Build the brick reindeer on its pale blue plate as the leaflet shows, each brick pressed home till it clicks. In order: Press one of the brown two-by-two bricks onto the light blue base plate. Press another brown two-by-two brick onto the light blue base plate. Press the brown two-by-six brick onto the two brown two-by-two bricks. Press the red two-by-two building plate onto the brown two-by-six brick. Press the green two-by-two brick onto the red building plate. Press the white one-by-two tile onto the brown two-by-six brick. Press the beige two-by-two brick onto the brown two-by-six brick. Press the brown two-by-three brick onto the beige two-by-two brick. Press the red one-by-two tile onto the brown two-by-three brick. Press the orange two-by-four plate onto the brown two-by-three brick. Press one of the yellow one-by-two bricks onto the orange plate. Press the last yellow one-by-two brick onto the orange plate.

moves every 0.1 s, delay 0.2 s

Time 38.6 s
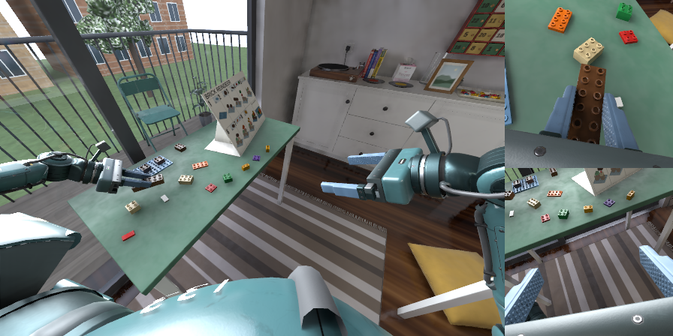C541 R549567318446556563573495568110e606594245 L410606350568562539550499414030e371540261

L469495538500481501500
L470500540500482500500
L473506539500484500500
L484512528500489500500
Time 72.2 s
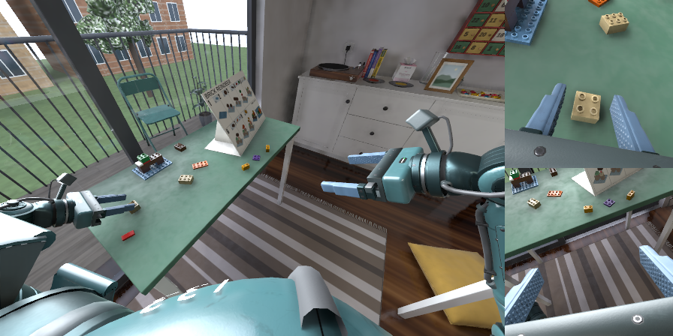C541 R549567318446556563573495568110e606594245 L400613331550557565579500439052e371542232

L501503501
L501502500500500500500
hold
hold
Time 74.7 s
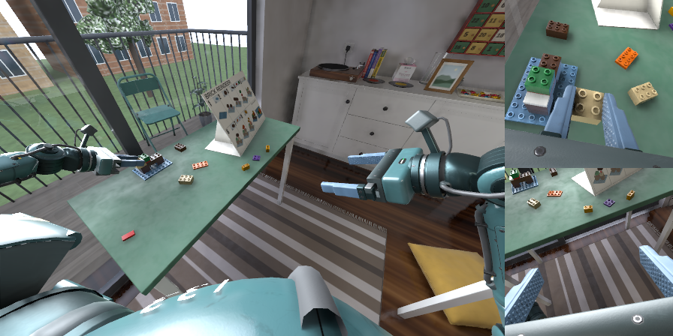C541 R549567318446556563573495568110e606594245 L399596369547558567582500443030e371540262

L497502546
L498513538
L499520526501499500500
L499520512
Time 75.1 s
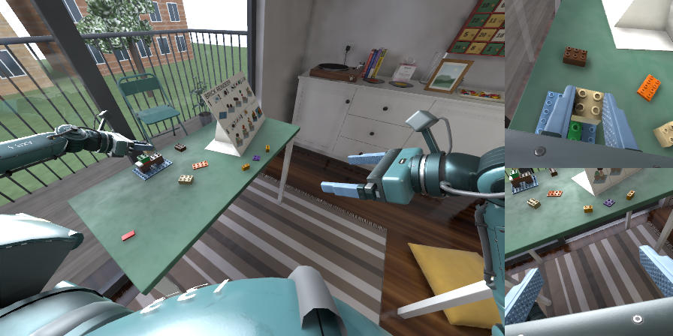C541 R549567318446556563573495568110e606594245 L398596387546558568583500444030e375544276

L499514502500499501500
L500507499
L500503499
hold
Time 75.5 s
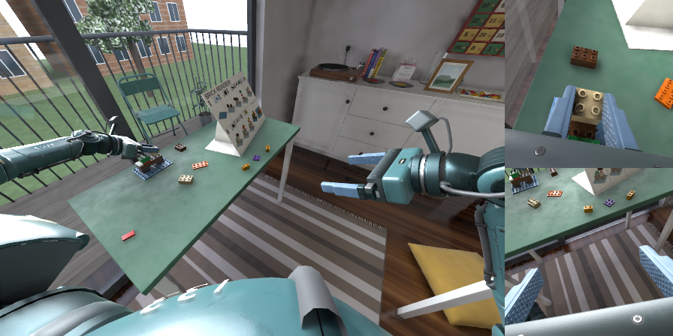C541 R549567318446556563573495568110e606594245 L398603392545557568584500445030e379548284

hold
hold
L501501499
L501503499
L500504499
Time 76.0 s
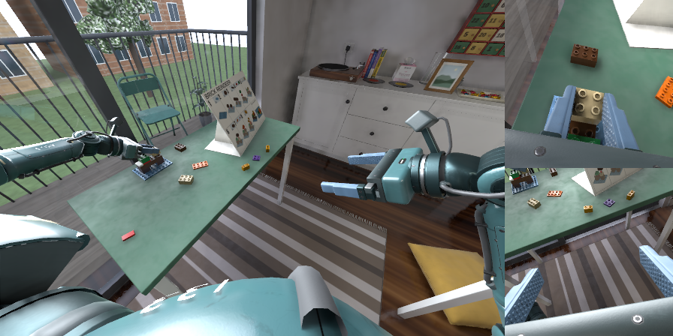C541 R549567318446556563573495568110e606594245 L398604392545558568583500445030e379548284

L500504500
L500504500
L500504500
L500503500
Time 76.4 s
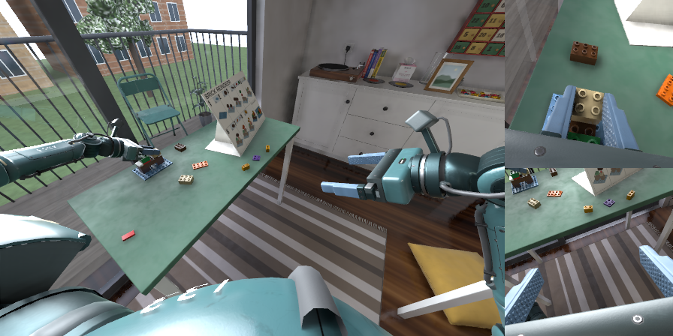C541 R549567318446556563573495568110e606594245 L398605391545558568583500445030e379548284

hold
L500503500
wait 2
L500502500
L500501500
L501501499
hold
L501501501
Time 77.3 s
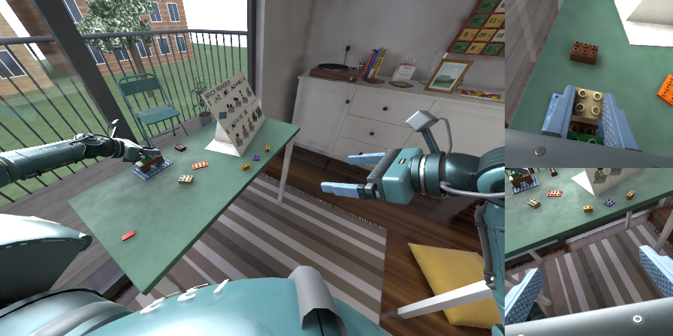C541 R549567318446556563573495568110e606594245 L398606391545557568583500445030e379549284

L499501502
L498501501
L498501499
L499501498
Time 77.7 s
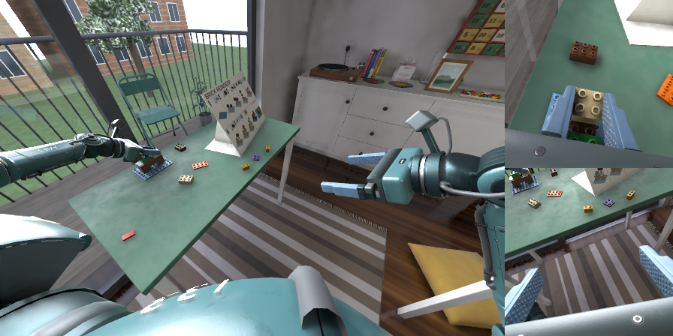C541 R549567318446556563573495568110e606594245 L398606392545558568583500445030e379549284

L501501498
L501501500
L500502501
L500504501
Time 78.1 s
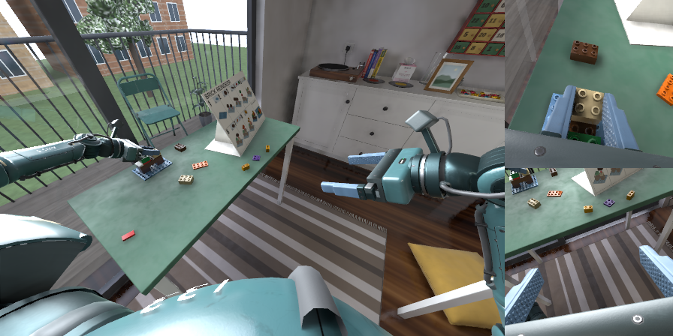C541 R549567318446556563573495568110e606594245 L398606391545557568584500445030e379548283

L500507500499500501500
L500510500
L500512499498501501500
L500511499
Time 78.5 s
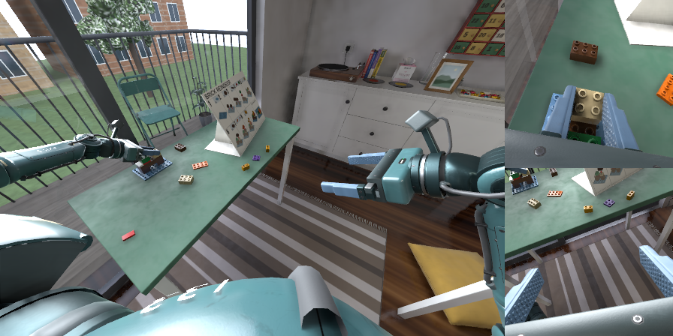C541 R549567319446556563573495568110e606594245 L398606391545557569584500445030e379549284

hold
hold
L500507500
L500504500499500501500
L500502500
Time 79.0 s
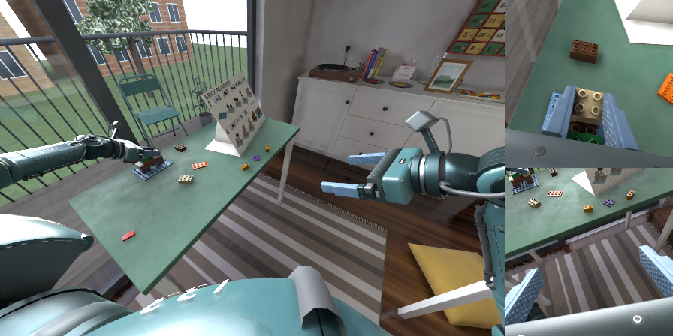C541 R549567319446556563573495568110e606594245 L397607391545557568583500445030e379549284

L500501501500500500510
hold
hold
hold
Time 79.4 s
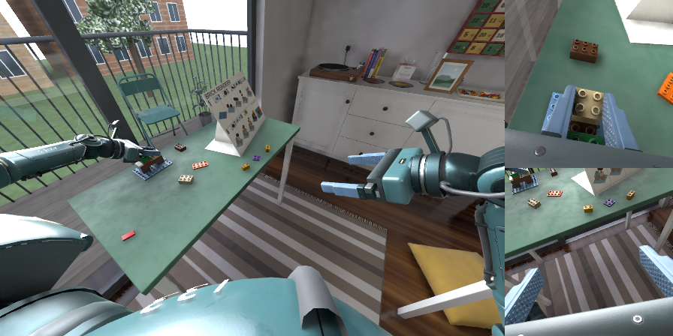C541 R549567318446556563573495568110e606594245 L398606391545557568583500445030e379549284

hold
hold
hold
hold
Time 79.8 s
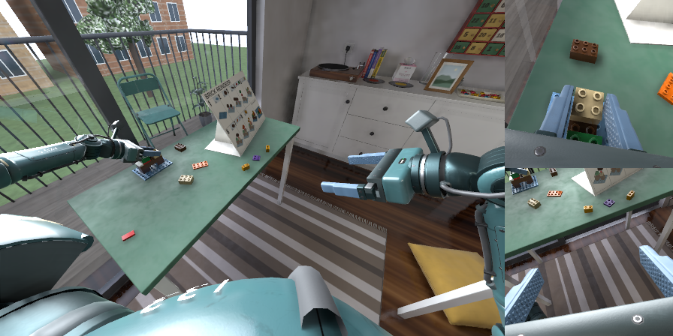C541 R549567318446556563573495568110e606594245 L398607391545557568583500445039e379549284

L500498500
L500490499
L500480497500501500500
L506467492501503500500
L516460487501506499500
